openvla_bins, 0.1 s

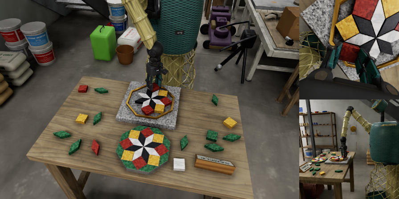R 26 -90 1204, -1 72 69, -83 38 -41, 49. Base. Camera 852, 1 -72 -69

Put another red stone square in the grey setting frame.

128 131 129 128 128 128 88 128 128 128
